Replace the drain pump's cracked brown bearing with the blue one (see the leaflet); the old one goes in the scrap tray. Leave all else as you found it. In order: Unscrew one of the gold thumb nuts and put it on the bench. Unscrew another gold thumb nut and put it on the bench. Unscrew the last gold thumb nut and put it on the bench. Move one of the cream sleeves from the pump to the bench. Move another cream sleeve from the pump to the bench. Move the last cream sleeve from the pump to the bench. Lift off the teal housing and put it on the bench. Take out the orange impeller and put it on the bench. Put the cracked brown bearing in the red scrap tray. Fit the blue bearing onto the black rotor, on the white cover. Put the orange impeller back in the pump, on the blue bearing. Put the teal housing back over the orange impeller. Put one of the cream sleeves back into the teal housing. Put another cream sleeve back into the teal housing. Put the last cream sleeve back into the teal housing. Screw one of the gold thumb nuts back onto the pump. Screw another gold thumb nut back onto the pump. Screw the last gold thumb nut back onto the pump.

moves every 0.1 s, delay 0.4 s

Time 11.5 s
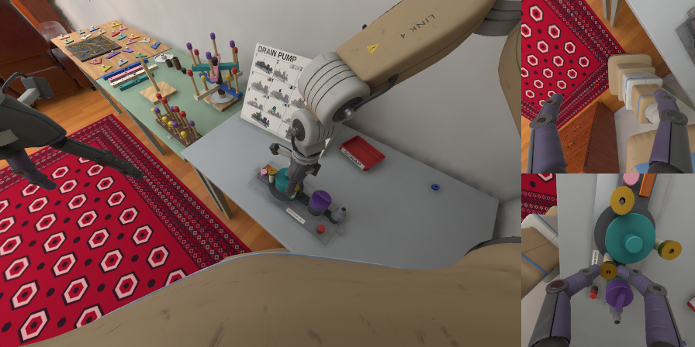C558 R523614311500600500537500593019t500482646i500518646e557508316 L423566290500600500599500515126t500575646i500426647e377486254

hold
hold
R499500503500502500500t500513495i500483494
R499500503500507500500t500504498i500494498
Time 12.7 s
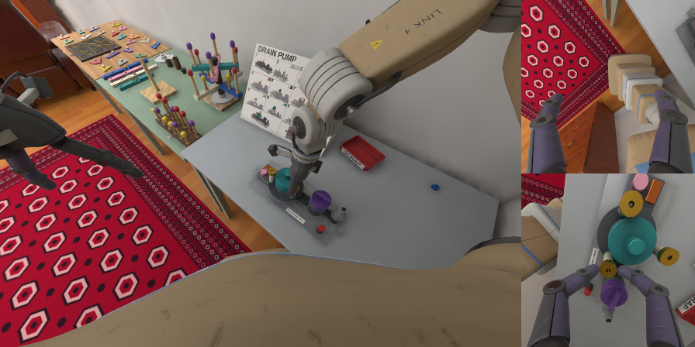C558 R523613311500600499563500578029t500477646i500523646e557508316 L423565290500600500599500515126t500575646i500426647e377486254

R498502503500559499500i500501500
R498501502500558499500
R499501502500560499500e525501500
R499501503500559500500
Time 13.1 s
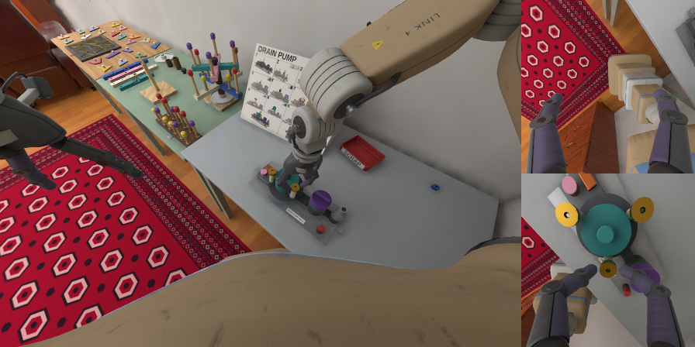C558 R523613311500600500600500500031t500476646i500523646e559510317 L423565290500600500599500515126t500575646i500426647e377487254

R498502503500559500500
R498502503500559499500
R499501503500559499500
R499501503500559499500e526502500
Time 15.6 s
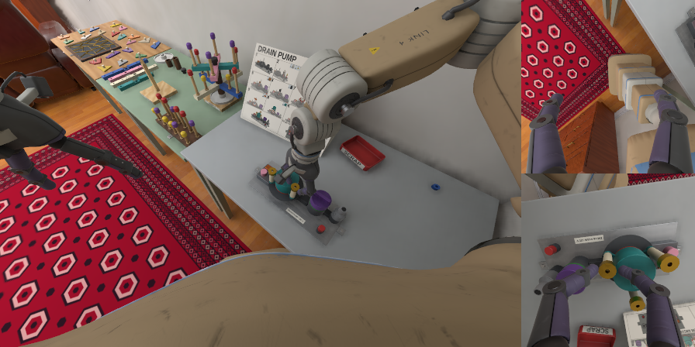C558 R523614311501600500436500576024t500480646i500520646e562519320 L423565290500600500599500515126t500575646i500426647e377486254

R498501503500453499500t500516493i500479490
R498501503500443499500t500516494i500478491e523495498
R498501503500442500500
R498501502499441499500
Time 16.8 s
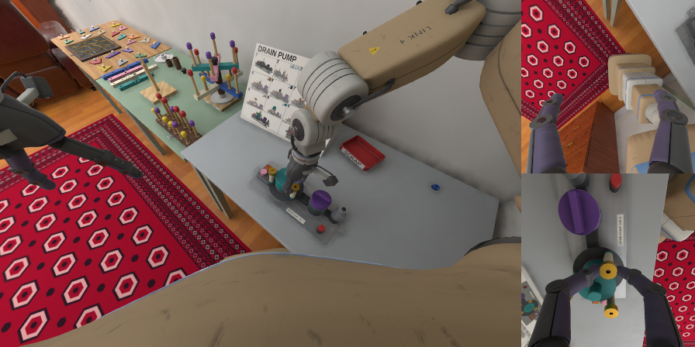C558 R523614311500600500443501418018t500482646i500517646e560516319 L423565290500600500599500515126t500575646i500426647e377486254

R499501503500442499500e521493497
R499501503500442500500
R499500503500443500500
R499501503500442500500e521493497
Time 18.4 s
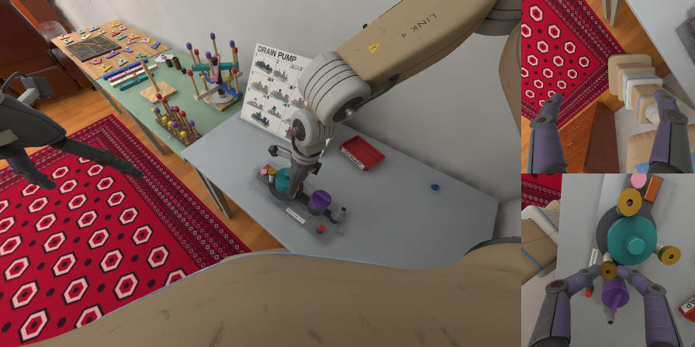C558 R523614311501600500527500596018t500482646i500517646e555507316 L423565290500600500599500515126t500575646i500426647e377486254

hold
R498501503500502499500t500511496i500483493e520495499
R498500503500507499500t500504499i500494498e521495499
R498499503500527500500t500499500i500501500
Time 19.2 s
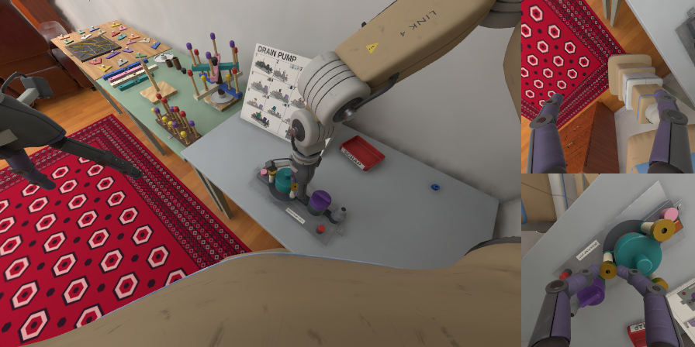C558 R523614311501600500496500600020t500481646i500518646e556507315 L423565290500600500599500515126t500575646i500426647e377487254

R499502503500558500500
R499502503500559499500i500501500e524502501
R499502502500560499500
R498501502500559500500
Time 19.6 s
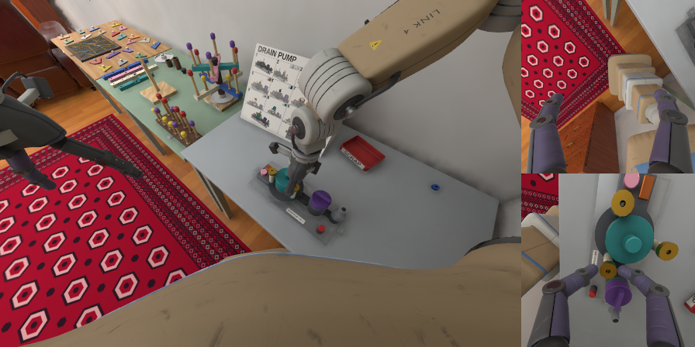C558 R522613311500600500571500570029t500477646i500522646e557509316 L423566290500600500599500515126t500575646i500426647e377487254

R498501503500558500500t500499500e527503501
R499502503500559499500
R499502503500559499500
R498501503501560500500e525502500
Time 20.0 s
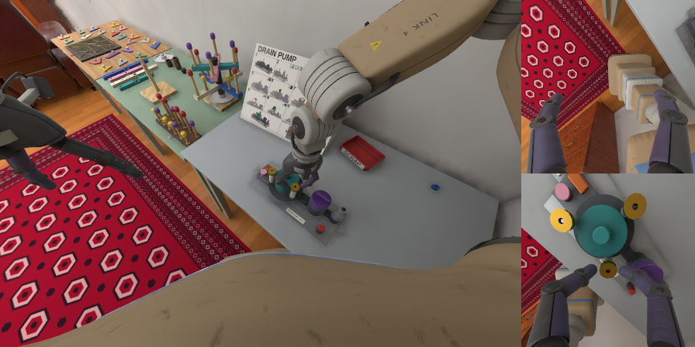C558 R523613311500600500599500490031t500476646i500523646e559511317 L423565290500600500599500515126t500575646i500426647e377487254

R498501503500559500500
R498501502500559500500
R499502502500559500500e526504501
R499502503500560500500
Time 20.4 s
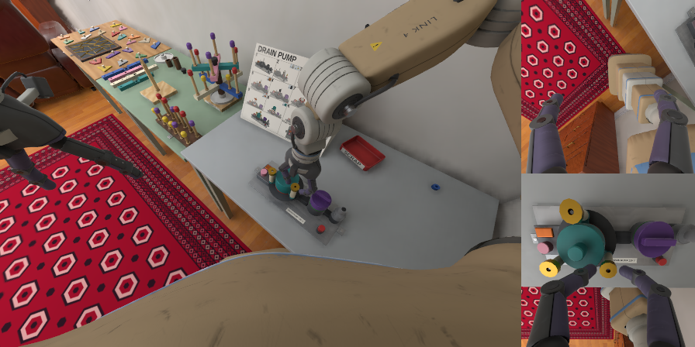C558 R523613311500600500556500417032t500475646i500524646e559512318 L423565290500600500599500515126t500575646i500426647e377487254

R498502503500559500500
R498501503500559500500e526504500
R498501503500558500500
R499501503500559500500e525501499
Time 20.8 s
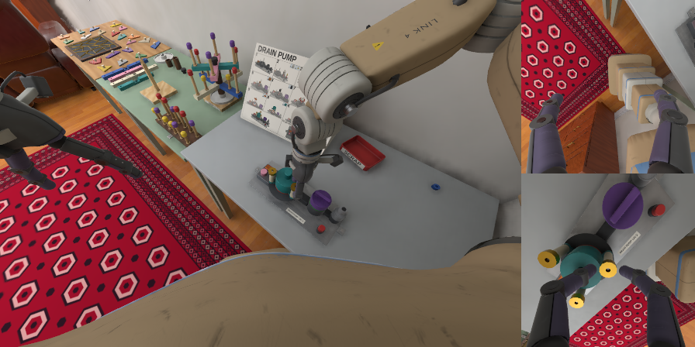C558 R523613311500600500472500404032t500475646i500524646e560514319 L423565290500600500599500515126t500575646i500426647e377486254

R499501503500559500500
R498501502500559500500
R498502502500559500500
R499503503500559500500e526505500
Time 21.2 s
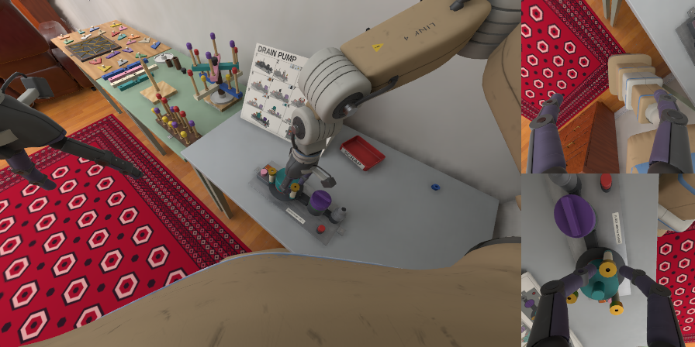C558 R523613311500600500408500460032t500475646i500524646e561516319 L423565290500600500599500515126t500575646i500426647e377486254

R498504503500555500500
R498504503500534500500
R499502503500513500500
hold
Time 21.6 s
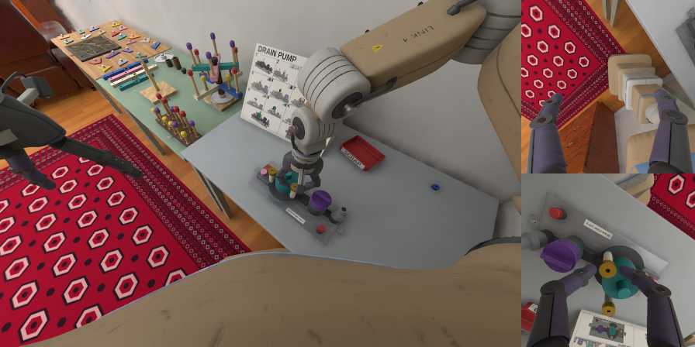C558 R523613311500600501411500546032t500475646i500524646e562518320 L423565290500600500599500515126t500575646i500426647e377487254

hold
R498502502t500505500i500495500
R497502502499498500500
R498502502499497500500t500505500i500495500
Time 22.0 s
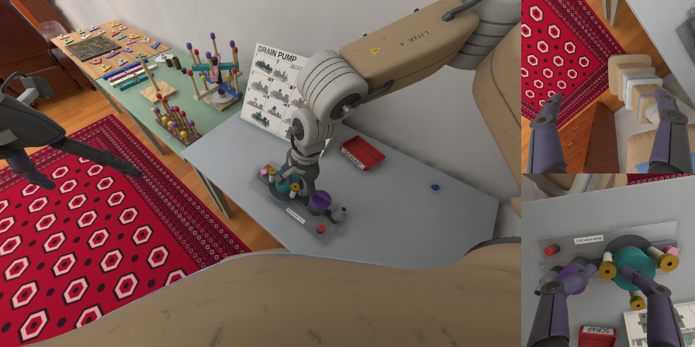C558 R523614311500600500438500578032t500475646i500524646e562519320 L423565290500600500599500515126t500575646i500426647e377486254

R498501503500496499500t500501500i500499500
R498501503500495499500t500506498i500493498
R498501503500490500500t500511496i500484494
R499502502500471500500t500517493i500477490
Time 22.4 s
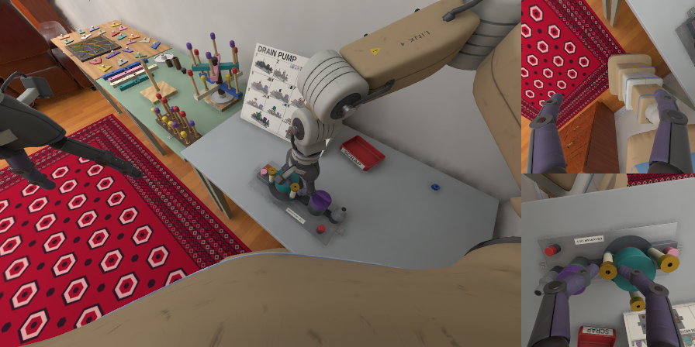C558 R523614311500600500436500577023t500480646i500519647e562519320 L423565290500600500599500515126t500575646i500426647e377486254

R499501502500452500500e523494497
R498501503500444499500t500516493i500477490
R498501503500443499500t500516494
R498501503500442500500e523494497
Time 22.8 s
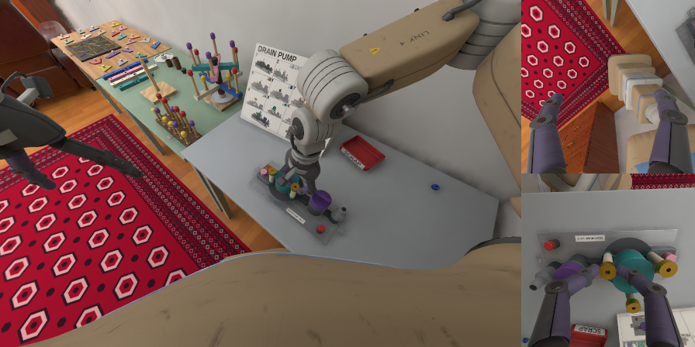C558 R522614311500600500420500561018t500482646i500517646e562519320 L423565290500600500599500515126t500575646i500426647e377486254

R498501503500441500500
R498501503500442499500
R498501503500443499500
R498501503500442500500e522494497
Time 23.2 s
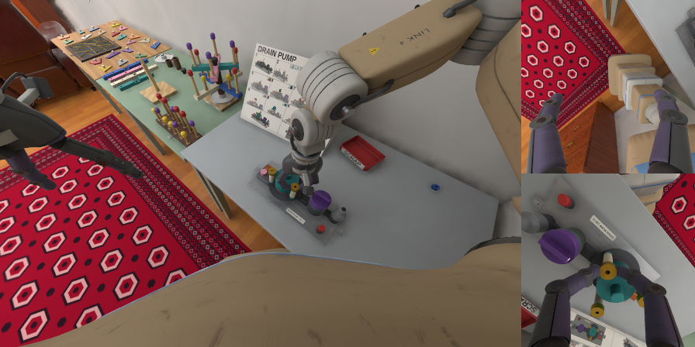C558 R523614311500600500402500480018t500482646i500517646e561517319 L423565290500600500599500515126t500575646i500426647e377487254

R498501503500441500500
R498501503500442499500
R497501503500442499500
R497501503500441500500e521493497
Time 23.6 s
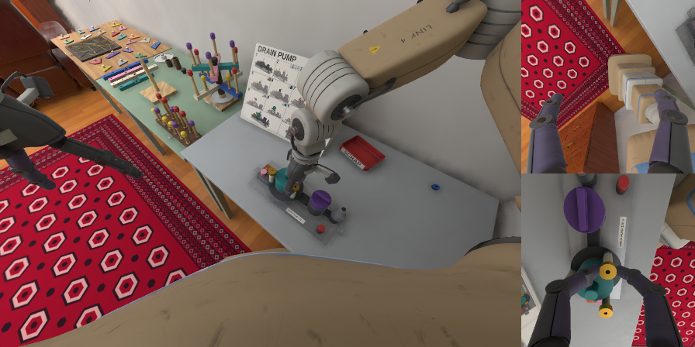C558 R523614311500600500452500412018t500482646i500517646e560515319 L423565290500600500599500515126t500575646i500426647e377487254

R498501502500441500500
R498501502500442500500
R497501502500443500500
R497501502500442500500e520493497
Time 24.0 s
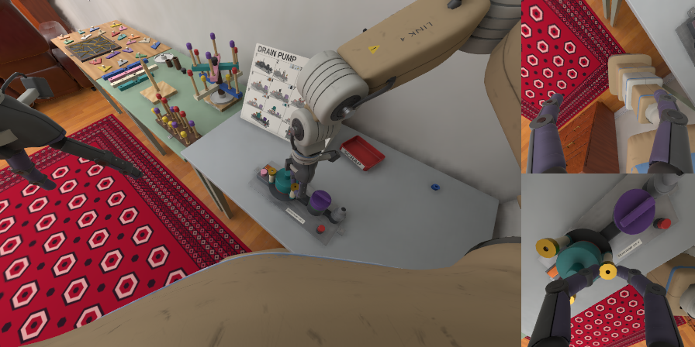C558 R523614311500600500537500407018t500482646i500517646e559513318 L423565290500600500599500515126t500575646i500426647e377487254

R498501502500442499500
R498501502500440499500
R498501502499441500500
R498501502499442500500e521493497
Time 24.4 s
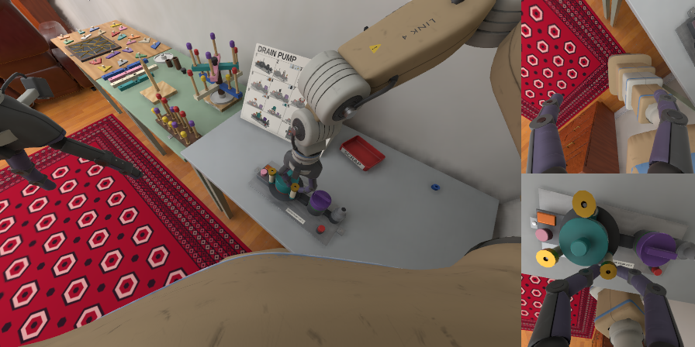C558 R522614311500600500594500467018t500483646i500517646e558511317 L423565290500600500599500515126t500575646i500426647e376487254

R498501502500443500500
R498501502500442500500
R498501502500441500500
R499501502500443500500e519492497
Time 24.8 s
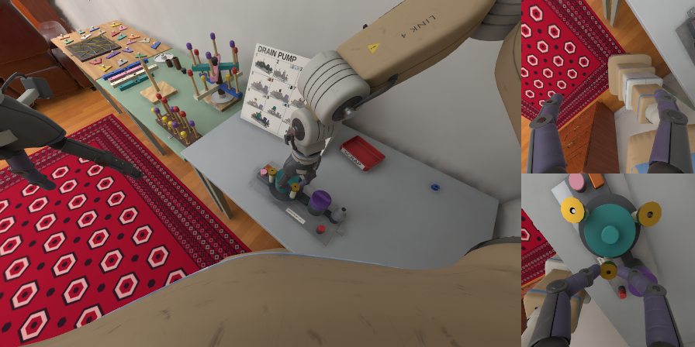C558 R522614311500600500585500552018t500483646i500517646e557509316 L423565290500600500599500515126t500575646i500426647e377487254

R499501502500446499500
R498501503500466499500
hold
hold
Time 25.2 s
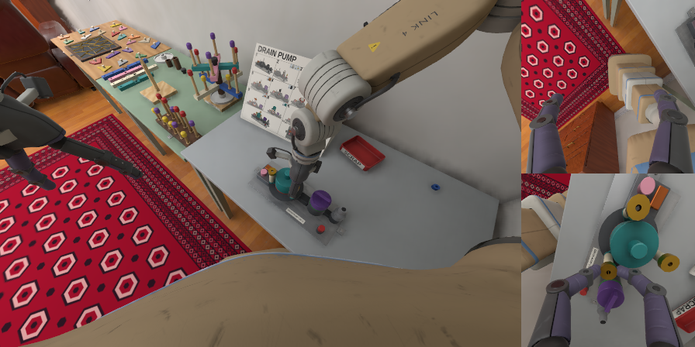C558 R522614311500600500516500599018t500483646i500517646e556507315 L423565290500600500599500515126t500575646i500426647e377487254

R499501503500500500500
hold
hold
R498501503500502499500t500512496i500482493
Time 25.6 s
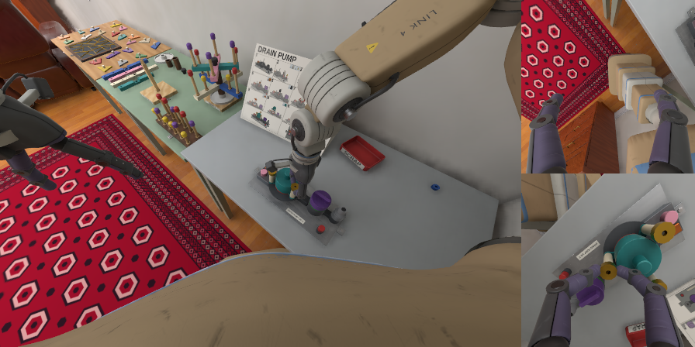C558 R522614311500600500486500599018t500483646i500517646e555506315 L423566290500600500599500515126t500575646i500426647e377487254

R498501503500507500500t500504499i500494498
R499500503500526500500t500499500i500501500
R499499503500547500500t500497500i500503500
R499499503500557499500t500495500i500505500
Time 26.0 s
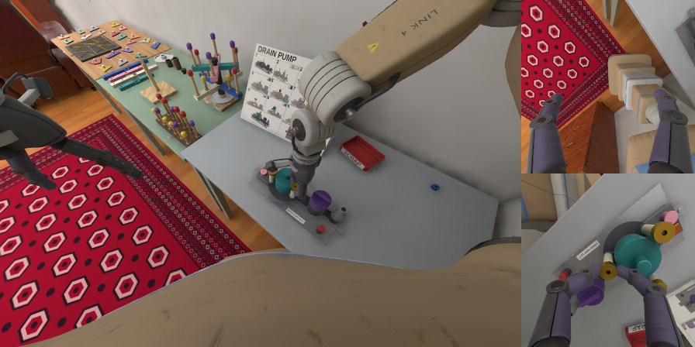C558 R522614311500600500487500599018t500482646i500517646e555506315 L423566290500600500599500515126t500575646i500426647e377487254

R499500503500558499500t500495500i500505500e525500500
R499501503500559500500
R499501502500560500500i500502500
R499501502500560500500
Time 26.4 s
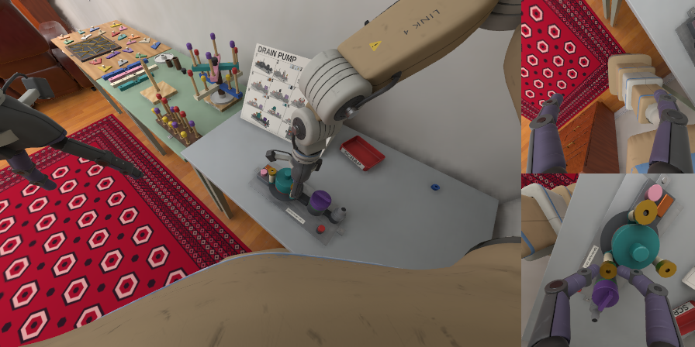C558 R523613311500600500544500590026t500479646i500521646e557508316 L423566290500600500599500515126t500575646i500426647e377487254

R498502503500558499500e523501501
R498502503500558499500
R498501503500560499500
R499501503500559500500
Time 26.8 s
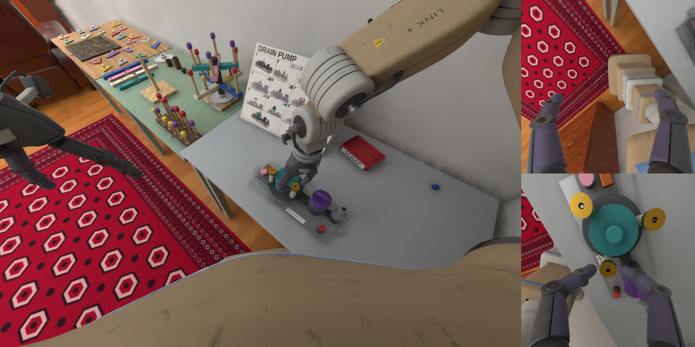C558 R523612311500600500597500523032t500475646i500524647e559509317 L423565290500600500599500515126t500575646i500426647e377486254

R499502503500559500500e525502500
R498502503500560500500
R498501503500558499500
R498501503500559499500
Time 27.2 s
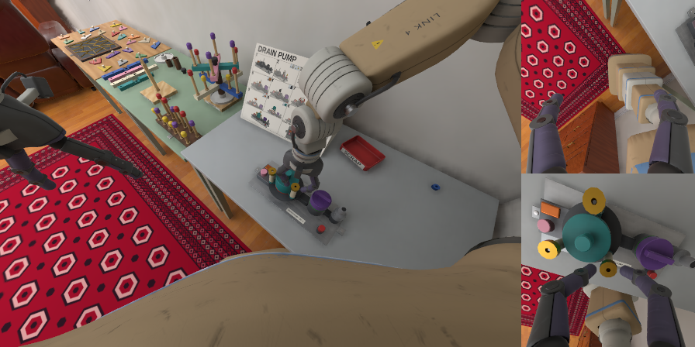C558 R523613311500600499581500441032t500475646i500524647e559511317 L423565290500600500599500515126t500575646i500426647e377486254

R499501502500558500500
R499501503500558500500e527503500
R499502503500559499500
R498502502500559499500
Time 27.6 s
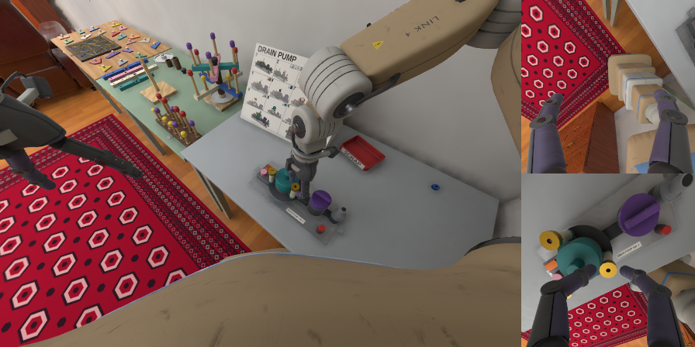C558 R523613311500600500504500400032t500475646i500524647e560513318 L423565290500600500599500515126t500575646i500426647e377486254

R498501502500558500500e526504500
R498501503500559500500
R498502503500560500500e526503500
R498502503500560500500
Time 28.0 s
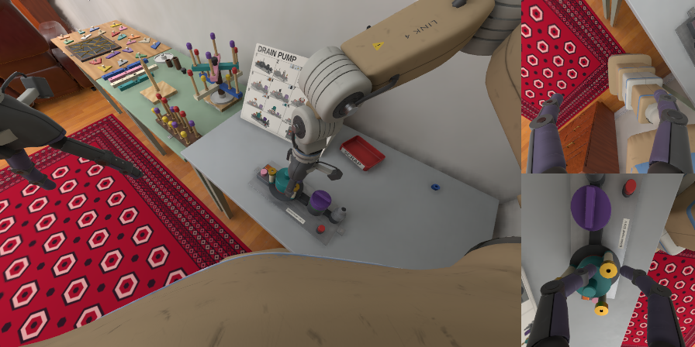C558 R523613311500600500427500432032t500475646i500524647e561515319 L423565290500600500599500515126t500575646i500426647e377486254

R499502503500559500500
R499503503500559500500e525504499
R498504503500555500500
R498503502500534500500
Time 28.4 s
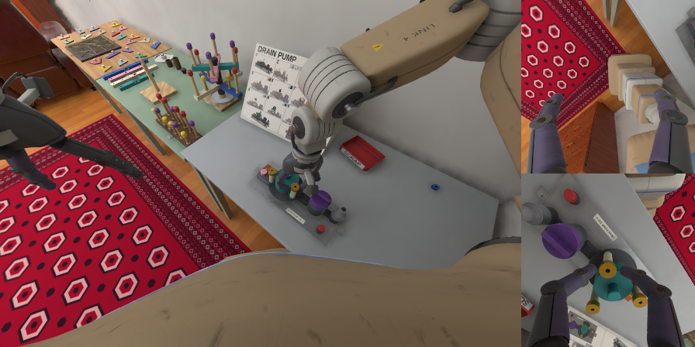C558 R522613311500600500401500514032t500475646i500524647e561517319 L423566290500600500599500515126t500575646i500426647e377487254

R498502502500512500500
R499501503
hold
Rt500506500i500495500
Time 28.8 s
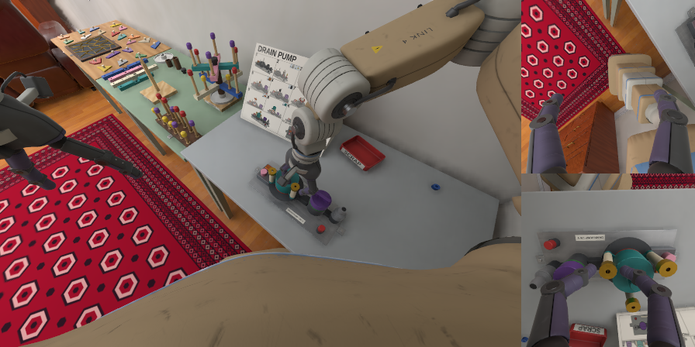C558 R523613311500600500435500576032t500475646i500524647e562518320 L423565290500600500599500515126t500575646i500426647e377486254

R498502503500499499500
R499502503500498499500t500506500i500495500
R499501503500497499500t500504500i500495500
R498501503500496500500t500503499i500497499
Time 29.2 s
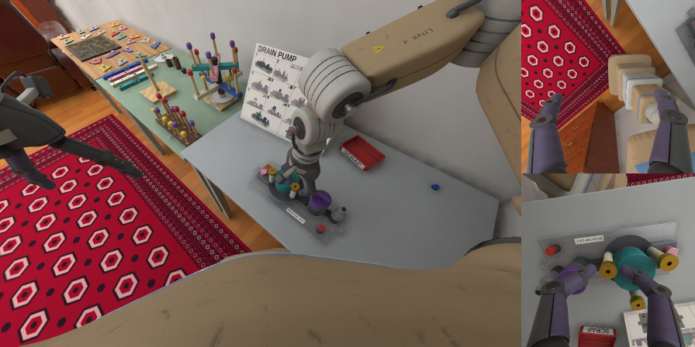C558 R523613311500600500437500578031t500476646i500524647e562518320 L423565290500600500599500515126t500575646i500426647e377486254

R498501503500495500500t500509496i500488495
R498501503499490500500t500515493i500480491
R498501503499471499500t500517493i500478491
R498501503500452499500t500517493i500478491
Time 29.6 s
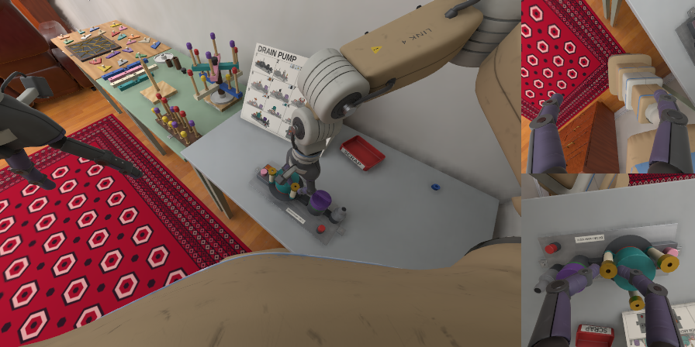C558 R523613311500600500434500575021t500481647i500519647e562518320 L423565290500600500599500515126t500575646i500426647e377486254

R498501503500443500500e522493497
R498501503500441500500
R499501502500441500500
R499500502500443500500
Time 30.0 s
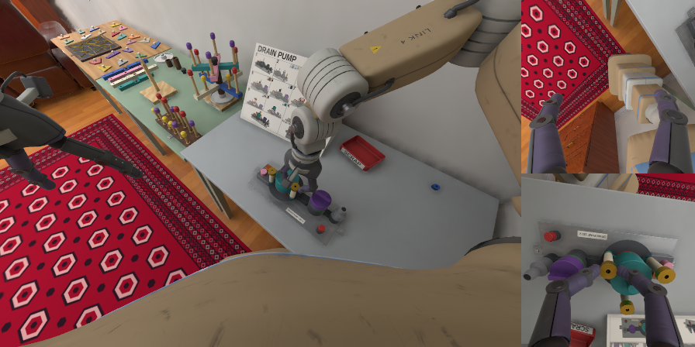C558 R523614311501600500410501543018t500483646i500517646e561518320 L423565290500600500599500515126t500575646i500426647e377486254

R498501503500443499500e521493497
R498501503500442499500
R499500502500442499500 L497500503
R499501502499442500500e522494497
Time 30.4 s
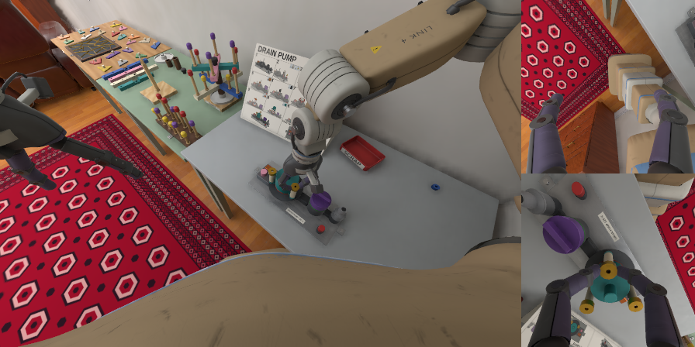C558 R523614311500600500409500458018t500483646i500518646e561516319 L423565290500600500599500515126t500575646i500426647e377487254

R499501503499440499500
R499500502500442499500
R499501502500441500500
R499501503500441500500e522493497
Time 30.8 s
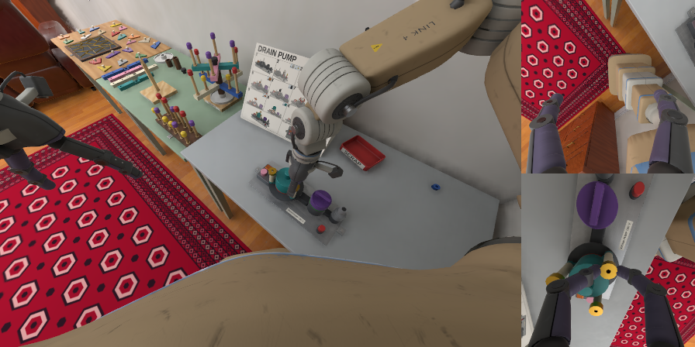C558 R523613311500600500473500404018t500483646i500518646e560514318 L423565290500600500599500515126t500575646i500426647e377486254

R499500503500442500500
R499501503500442500500
R499501503500442500500
R499500503500441499500e519492497
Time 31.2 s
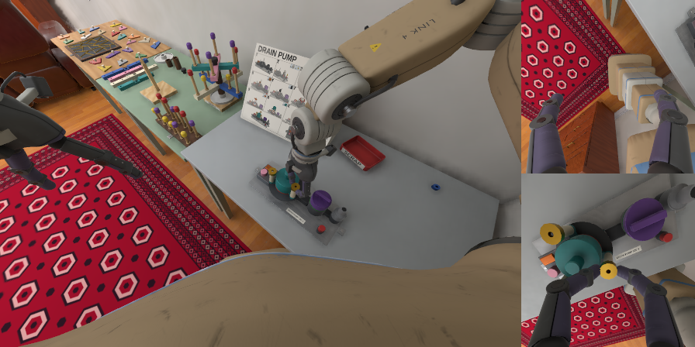C558 R523613311500600500556500417018t500483646i500518646e559512317 L423565290500600500599500515126t500575646i500426647e377486254

R499501503500441499500
R499501503500442500500
R499500503500442500500e521492497
R499500503500442500500
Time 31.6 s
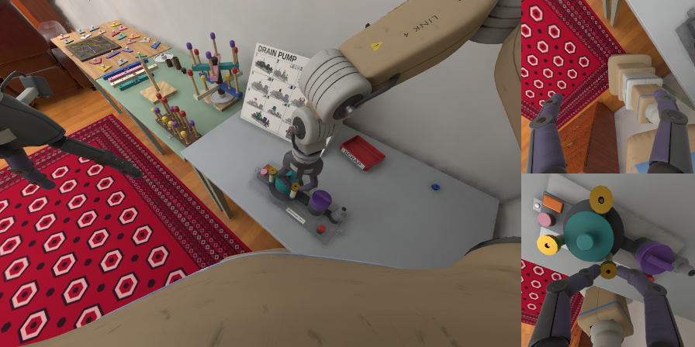C558 R523613311500600500599499489018t500483646i500517646e558510317 L423565290500600500599500515126t500575646i500426647e377486254

R499501504500441500500
R499501504500442500500e520493497
R499500503500441499500e518491496
R498500503500445499500
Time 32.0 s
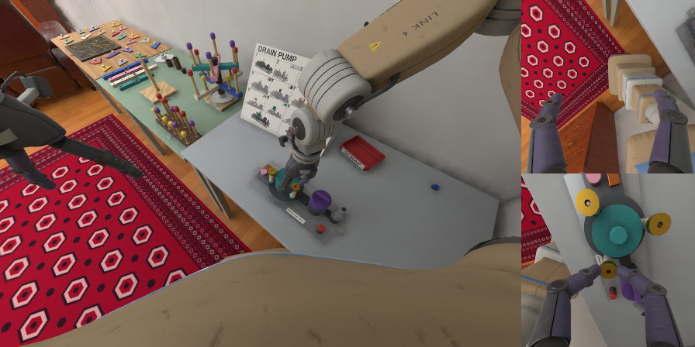C558 R523613311500600500572500569018t500483646i500517646e557508316 L423565290500600500599500515126t500575646i500426647e377486254

R498501503500465500500
R498501503500487500500
hold
hold
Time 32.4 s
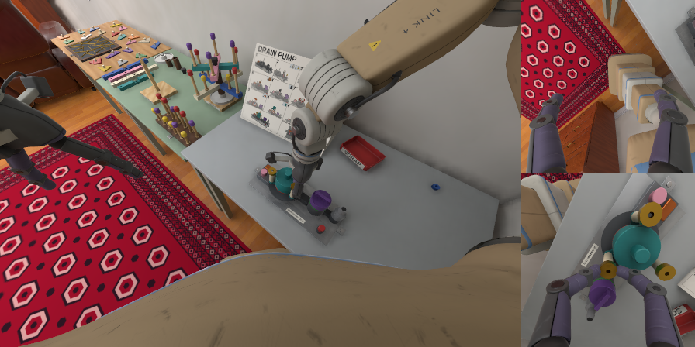C558 R523613311501600500496500600018t500483646i500518646e555506315 L423565290500600500599500515126t500575646i500426647e377486254

R498500503500502500500t500512495i500483493
R498500503500507500500t500504498i500494498
R498499504500525500500t500499500i500501500
R498498503500544500500t500497500i500503500e524498500
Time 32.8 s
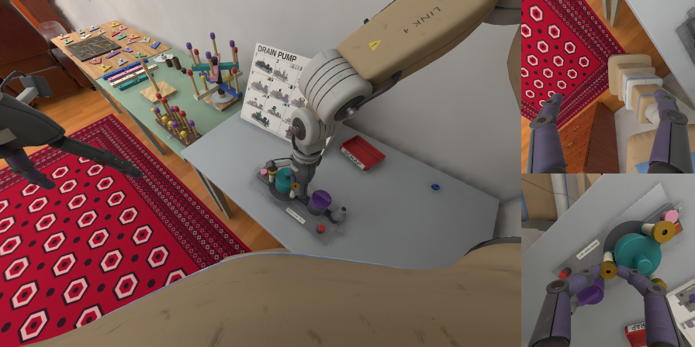C558 R523613311500600500485500599018t500483646i500518646e555506315 L423565290500600500599500515126t500575646i500426647e377486254

R498499503500553499500t500496500i500505500
R498501503500555499500
R499502503500555500500
R499501503500556500500t500498500e527501501
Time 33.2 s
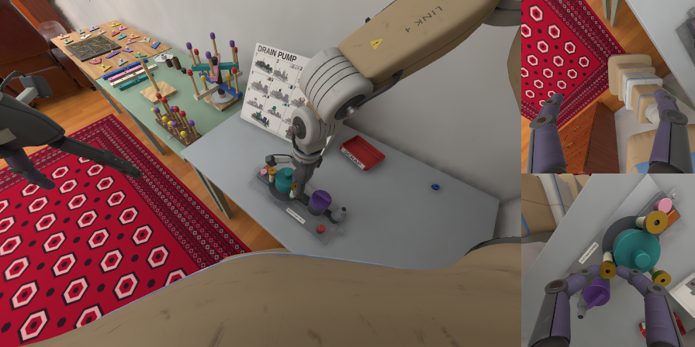C558 R523613311500600500521500598023t500480646i500519646e556506315 L423565290500600500599500515126t500575646i500426647e377486254

R499501503500556500500
R499501502500556499500i500501500
R499502502500555499500
R498502503500555499500e525502501
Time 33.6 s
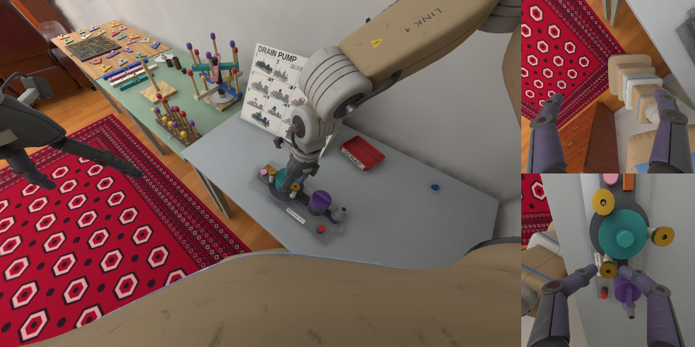C558 R523613311500600500586500551029t500477646i500523646e557508316 L423565290500600500599500515126t500575646i500426647e377486254

R498501503501555500500
R498501503501555500500
R499502503500555500500
R499502503500555499500e525502501
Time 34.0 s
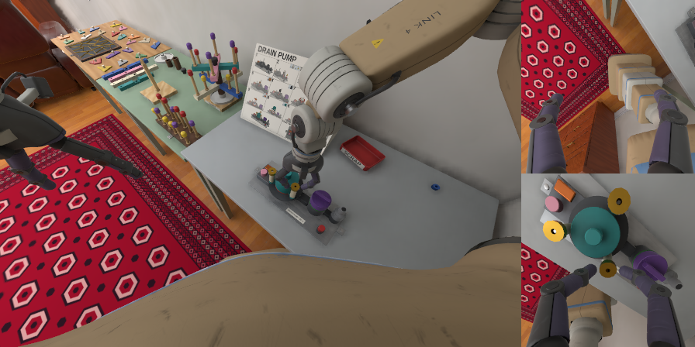C558 R523613311500600499596499471031t500476646i500524646e558510317 L423565290500600500599500515126t500575646i500426647e377486254

R499501503500556499500
R498501503500555500500
R498501503500556500500e526502500
R498501503500556499500
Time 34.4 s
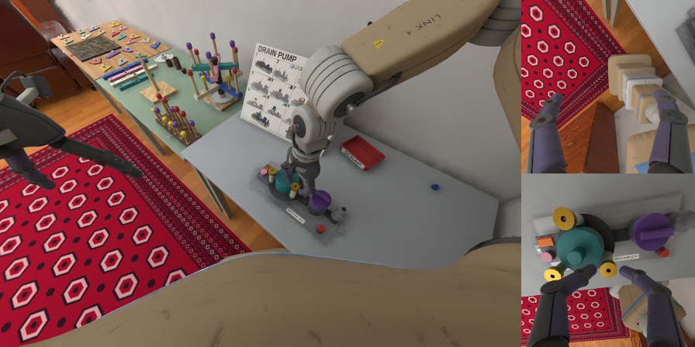C558 R523613311500600500543500410031t500476646i500524646e559512318 L423565290500600500599500515126t500575646i500426647e377486254

R498501502500555499500
R498502502500556500500
R499503503500556500500e526504500
R499504503500552500500
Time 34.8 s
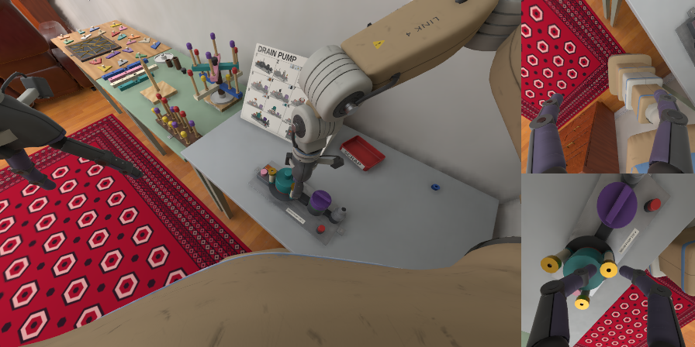C558 R523612311501600500464500407031t500476646i500524646e560513318 L423565290500600500599500515126t500575646i500426647e377487254

R499503503500532500500
R499502503500511499500
R498502503500502499500
hold
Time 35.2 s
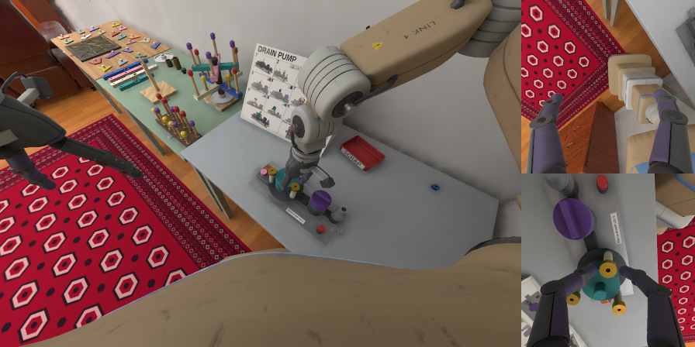C558 R523613311500600500407500462031t500476646i500524646e561515319 L423565290500600500599500515126t500575646i500426647e377487254

Rt500505500i500496500
R499502502500499500500
R499502501500498501500t500505500i500496500
R498502502500497501500t500504500i500496500
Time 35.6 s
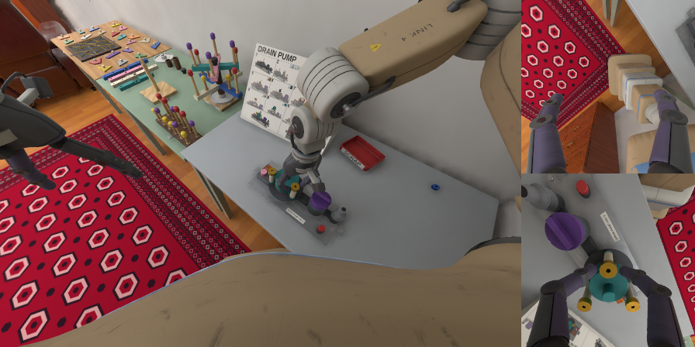C558 R523613311501600500404501472031t500476646i500524646e561516319 L423565290500600500599500515126t500575646i500426647e377486254

R498502502500496500500t500501500i500499500
R498501502500495499500t500506498i500493498
R498501503500490499500t500511495i500485494
R498501503500473500500t500515494i500480492
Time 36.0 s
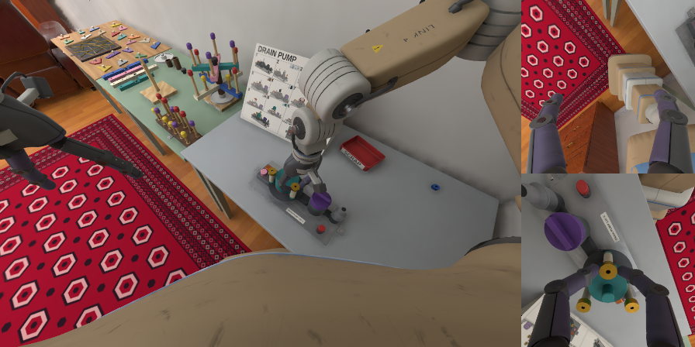C558 R523614311499600500405499470023t500480646i500520646e561516319 L423565290500600500599500515126t500575646i500426647e377486254

R498501503500455500500t500515494e523494497
R498501503501446500500t500516494i500479492
R498501503501445500500t500516493i500478491
R498501503500444499500
